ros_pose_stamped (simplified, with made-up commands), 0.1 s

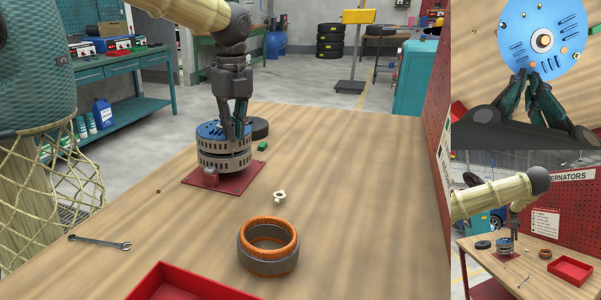R 749 -272 152, 0 0 -100, 89 46 0, 9. Camera 802 -954 424, -10 90 -42, 100 9 -4
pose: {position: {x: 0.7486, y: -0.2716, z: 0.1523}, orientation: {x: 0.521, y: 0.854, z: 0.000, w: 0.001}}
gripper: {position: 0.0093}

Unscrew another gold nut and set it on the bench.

pose: {position: {x: 0.7520, y: -0.2677, z: 0.1519}, orientation: {x: 0.314, y: 0.950, z: 0.000, w: 0.001}}
gripper: {position: 0.0064}
